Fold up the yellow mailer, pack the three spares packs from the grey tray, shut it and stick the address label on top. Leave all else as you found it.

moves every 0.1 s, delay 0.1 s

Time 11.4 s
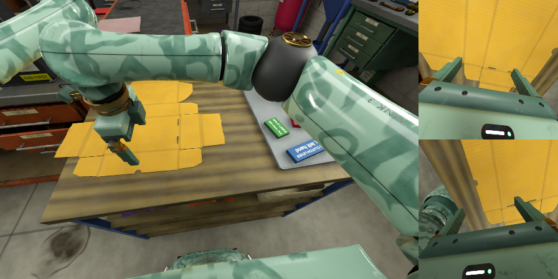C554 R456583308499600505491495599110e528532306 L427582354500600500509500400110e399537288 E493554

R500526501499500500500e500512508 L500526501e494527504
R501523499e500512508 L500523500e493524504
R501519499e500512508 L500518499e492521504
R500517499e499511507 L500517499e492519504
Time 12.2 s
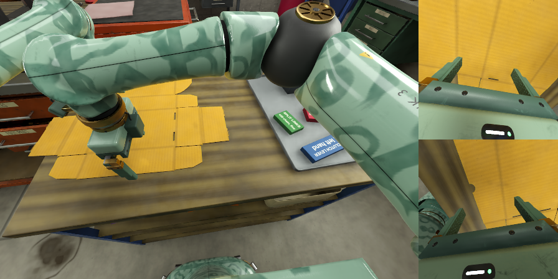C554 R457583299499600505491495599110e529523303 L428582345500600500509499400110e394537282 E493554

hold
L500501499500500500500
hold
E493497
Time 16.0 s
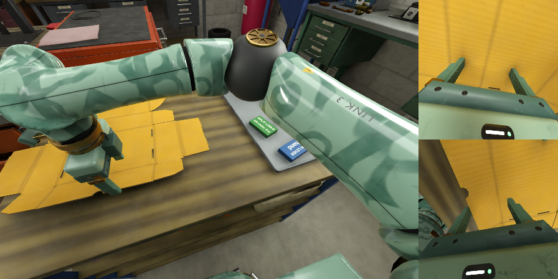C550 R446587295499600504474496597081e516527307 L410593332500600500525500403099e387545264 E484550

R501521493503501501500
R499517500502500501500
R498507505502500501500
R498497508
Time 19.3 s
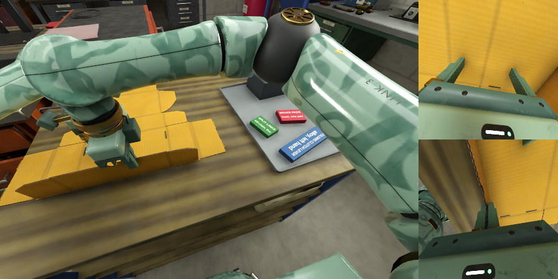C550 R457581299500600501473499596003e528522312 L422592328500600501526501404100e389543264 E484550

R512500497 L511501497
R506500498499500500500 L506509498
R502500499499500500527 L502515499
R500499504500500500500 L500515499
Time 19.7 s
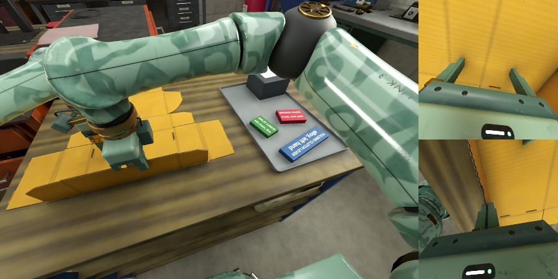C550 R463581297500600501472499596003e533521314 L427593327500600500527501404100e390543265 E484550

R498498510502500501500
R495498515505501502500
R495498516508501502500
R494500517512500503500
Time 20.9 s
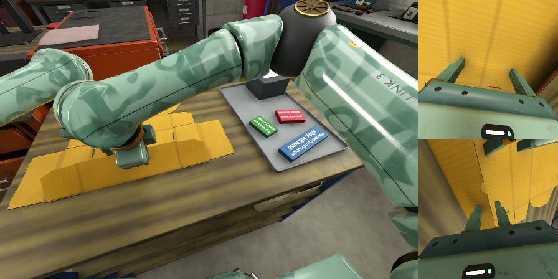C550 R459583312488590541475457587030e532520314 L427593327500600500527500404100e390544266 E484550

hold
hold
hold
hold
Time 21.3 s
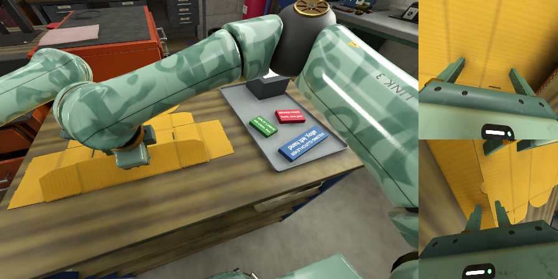C550 R459584312488590541475457587030e532520314 L427593327500600500527500404100e390544266 E484550

hold
R505495498499501500500
R511486491496503500500
R516480486494504500500
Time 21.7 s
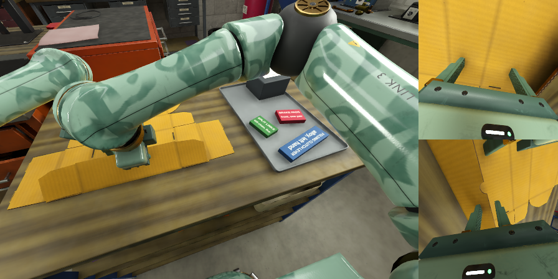C550 R460583311489591541476458587030e532519314 L427593327500600500527500404100e390544266 E484550

R520479483492504500470
R527485480490506499500
R536490477487508498500e527488503
R542496474485510497500e530493504
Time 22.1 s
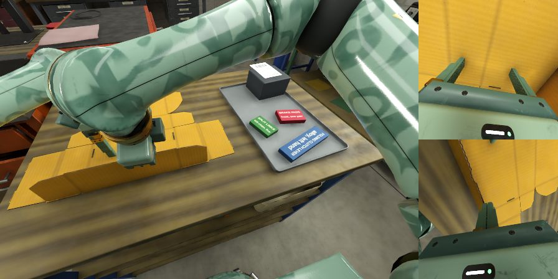C550 R469575303491595531482468593000e540511314 L427593327500600500527500404100e390544266 E484550

R545499473484511497500
R541505476485511497500
R534513482487510497500
R523523490491509498500
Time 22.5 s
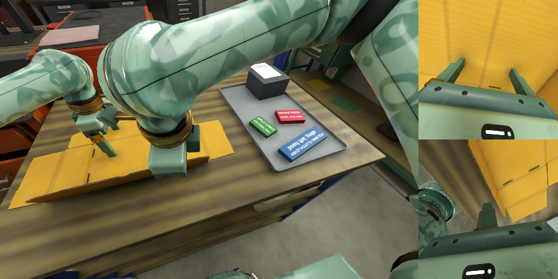C550 R486575293497599511496488599000e553510316 L427593327500600500527500404100e390544266 E484550

R513531498494509499500
R508533504496509499500
R506530508497509499500
R504519515498509499500
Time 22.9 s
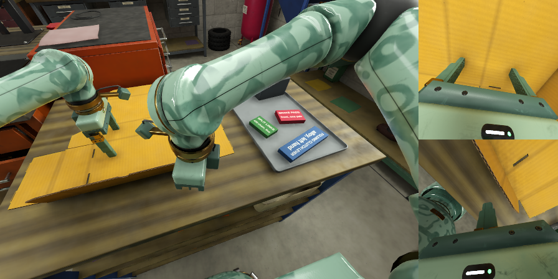C550 R494586291499600502510498599000e559518318 L427593327500600500527500404100e390544266 E484550

R502507523499510500500
R502501528500512500500
R501499530500514500500
R497499532500517500500
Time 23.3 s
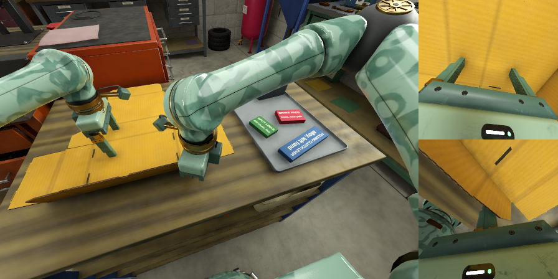C550 R496591299500600500525500597000e563521319 L427593327500600500527500404100e390544266 E484550

R492500533500518500500
R484501531500519500500
R476500525500519500500
R470500517500519500500
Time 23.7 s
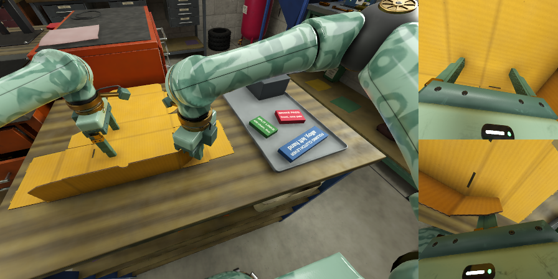C550 R492591312500600500550500587000e562521319 L427593327500600500527500404100e390544266 E484550

R466500510500519500500
R465501500500519500500
R467501491500519500500
R473500483500518501500
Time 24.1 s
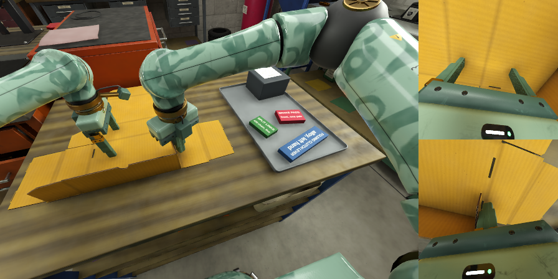C550 R479591316501600499573500569000e549519318 L427593327500600500527500404100e390544266 E484550

R479500479500516501500
R486501479500514500500
R491501485500511500500e488497496
R494498501500507500500
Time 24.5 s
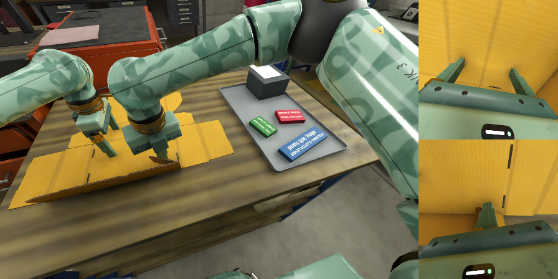C550 R470591308500600500587500549000e538516315 L427593327500600500527500404100e390544266 E484550

R495496519500504500500
R496493535500504501500
R498493544499506501540
R504495548499506501540
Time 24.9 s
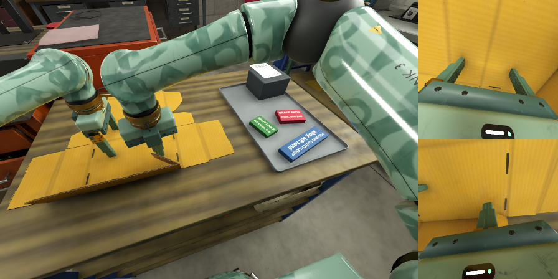C550 R468589314500600500591500541000e537516315 L427593327500600500527500404100e390544266 E484550

R511499548499505502540
R518502547499504503515
R523504546500504504500
R523505542500503504500
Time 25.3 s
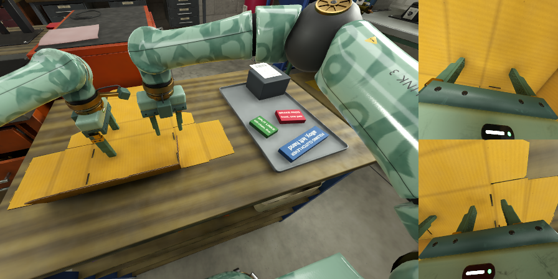C550 R472588335497600498594503533055e542521317 L427593327500600500527500404100e390544266 E484550

R521506537499503503500
R515508529499503502500
R509510520
R503513510
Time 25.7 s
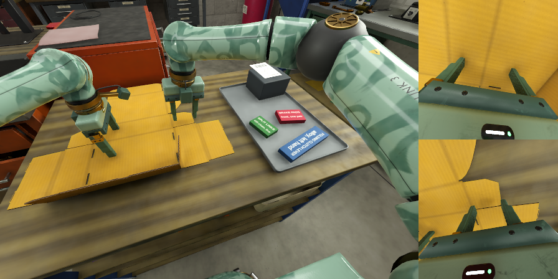C550 R481590350492600497596508528055e549526319 L427593327500600500527500404100e390544266 E484550

R499513503
R495509499
R492504498
R490503498500500501500
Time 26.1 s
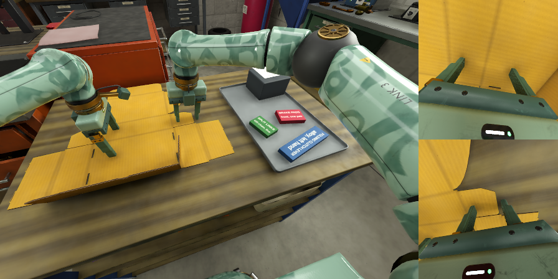C550 R482594352492600498596508528055e548529319 L427593327500600500527500404100e390544266 E484550

R489502498
hold
hold
R494496499499500503500
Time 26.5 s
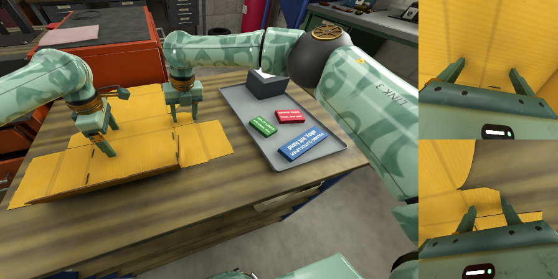C550 R479594352493600498596507528056e546529319 L427593327499600500527500404100e389544266 E484550

R495490499499500504500
R494486499498500505500
R492485498498500505500
R488481497498499507500
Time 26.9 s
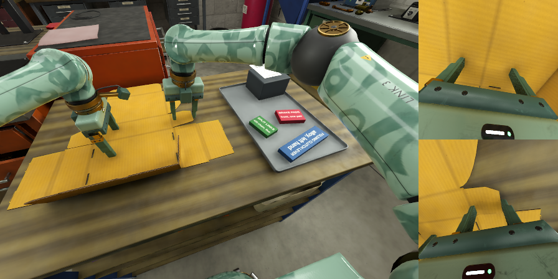C550 R479591352490599497596510527056e547527319 L427593327500600500527500404100e389544266 E484550

R483476495498499508500
R476475493497500509500
R470478492497500511500
R466486490497499511500
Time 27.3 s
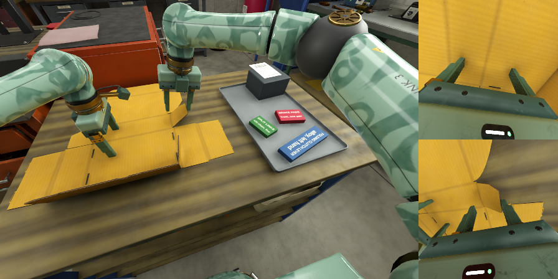C550 R474580351481598494594519527056e547524319 L427593327499600500527500404100e389544266 E484550

R463495490496499511500e486503498
R461506489496500513500
R464517490496500513500
R470528492496499512500
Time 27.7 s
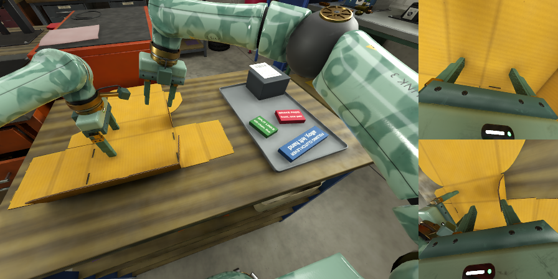C550 R460574347466594491590535526054e543524318 L427593328500600500527500404100e390544266 E484550

R473530494496500511500
R481521495498500508500
R489516495498500506500
R501508489500500501500
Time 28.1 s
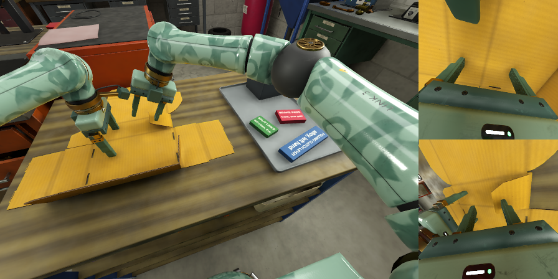C550 R450585343454587486584548525055e540534318 L427593327500600500527500404100e390543266 E484550

R511501480501500496500
R522496472502500492500
R532495470503500489500
R543497483503500486500e525472500
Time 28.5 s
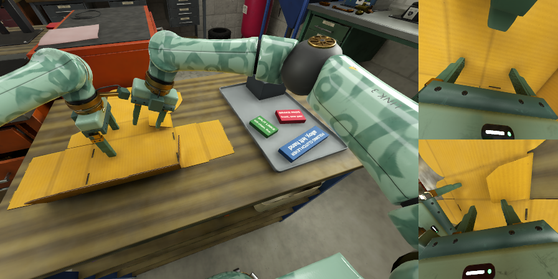C550 R454586335457589488586545525055e546531319 L427593327500600500527500404100e390544266 E484550

R550500500503500485500e523477499
R553502508503500485500e525481498
R555503510504500486500
R555505508503500488500
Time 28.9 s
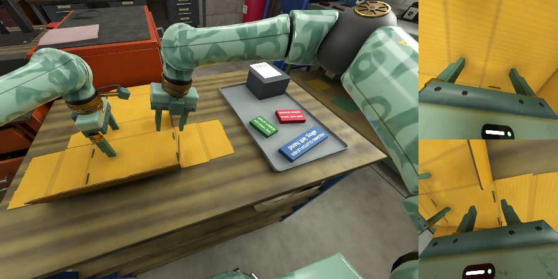C550 R474585331475597493593526527055e558521319 L427593327500600500527500404100e390544266 E484550

R554506506502500490500
R551508503501500493500
R548510501501500495500
R538511500
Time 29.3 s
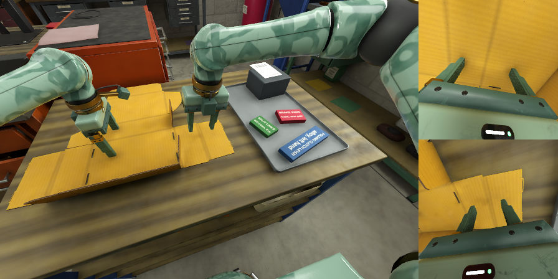C550 R497587333488599497595512528055e572518317 L427593327500600500527500404100e390543266 E484550

R526512500500500498500
R513515501
R502515501
R495509500
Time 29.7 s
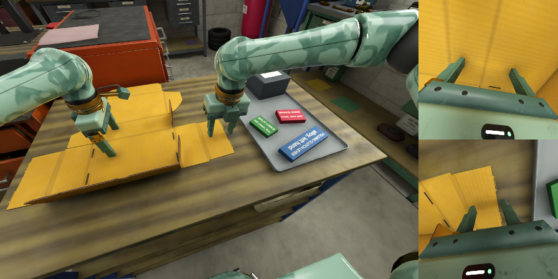C550 R509592333491600498596509528055e582521316 L427593327500600500527500404100e389543266 E484550

R492504499
R490503499
R489503498
hold
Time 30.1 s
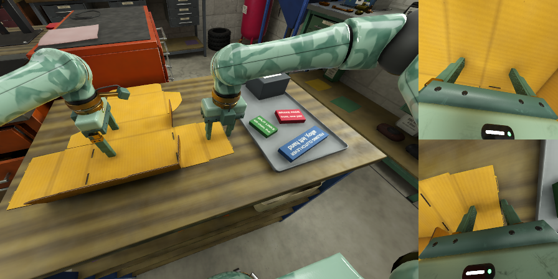C550 R507594332492600498596508528055e579521317 L427593327500600500527500404100e389544266 E484550

hold
R494497500499500503500
R493490499498500504500
R492484499498500505500
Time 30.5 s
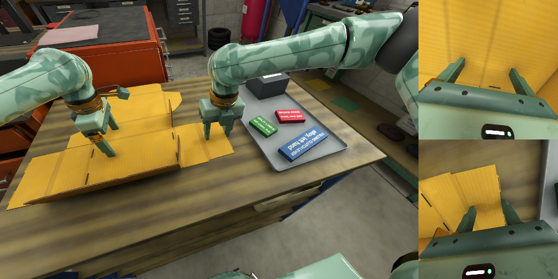C550 R507594332493600498596507528057e579521317 L427593327499600500527500404100e389543266 E484550

R489481498499499505500
R485477497498499507500
R480475495497500509500
R474476494497500510500
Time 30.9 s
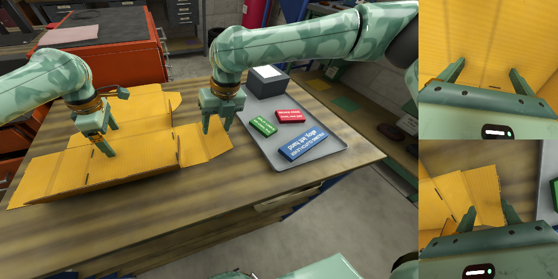C550 R505586331488599496595513528057e580518315 L426593327499600500527500404100e389544266 E484550

R471481493497500509500
R473489493498500508500
R477494495498499507500
R482491498499499502500
